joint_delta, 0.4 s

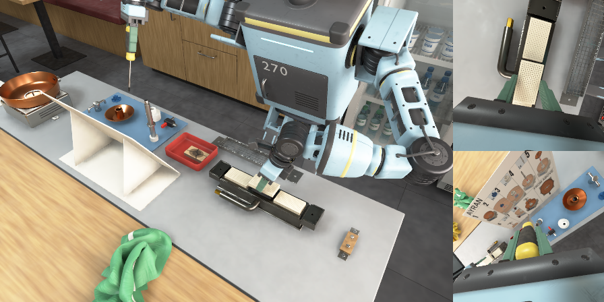R joints 145 83 -88 122 100 -101 -111, 394 -408 380, 33 1 -95, -46 -87 -17, 29. L joints 84 41 -77 118 -107 77 -16, 405 96 84, 0 -31 -95, -100 -1 1, 45. Torso joints 440. Base. Camera 1006 387 802, -60 -43 -67, -57 82 -1

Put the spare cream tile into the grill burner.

R500500500500500500500471 L509478490474516532501496 B500500500
